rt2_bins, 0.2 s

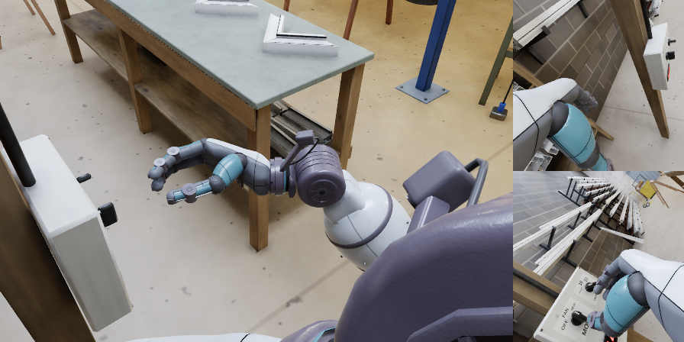R 930 -284 1301, 71 70 -1, 70 -71 0, 34, tips 22 31 153, 30 86 154, 5 86 155. L 777 130 1467, 0 0 -100, -100 0 0, 119, tips 21 14 152, 30 -130 154, 6 -130 154. Camera 725 204 1785, 10 -74 -66, -99 -13 0

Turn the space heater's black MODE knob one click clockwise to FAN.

0 112 112 128 128 128 128 139 128 122 128 128 134 128 128 134 128 128 128 128 128 128 128 0 128 128 128 128 128 128 128 128 128
